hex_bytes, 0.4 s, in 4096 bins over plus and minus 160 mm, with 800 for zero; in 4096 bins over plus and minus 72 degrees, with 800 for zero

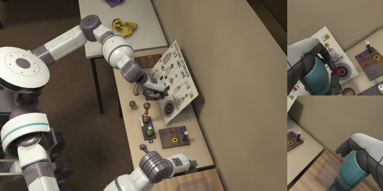R 159 1112 413, 0 100 0, 91 0 41, 119, tips 21 -14 152, 30 130 154, 6 130 155. L 96 1181 836, 2 100 1, -98 3 -19, 5, tips 25 -39 133, 27 -73 136, 9 -55 81. Camera 1409, 2 81 59, 100 -3 0

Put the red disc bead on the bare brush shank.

800800800800800800000800800800800800800800800800B759DEA7F7F87FC7ACFFF800800800800800800800800800
